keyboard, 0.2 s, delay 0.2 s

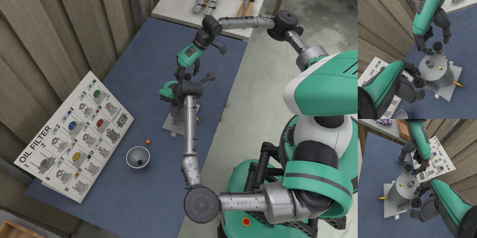R 35 815 702, 1 100 -1, -86 0 -51, 43, tips 15 18 124, 24 75 125, 6 76 125, -10 40 66, -21 39 59. L -18 819 579, 0 100 -1, 57 0 -82, 42, tips 15 -18 124, 24 -76 126, 6 -75 125, -10 -41 65, -22 -40 58. Base. Camera 1810, 0 85 52, 100 1 0

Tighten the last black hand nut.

R> q18 L> q5 x1
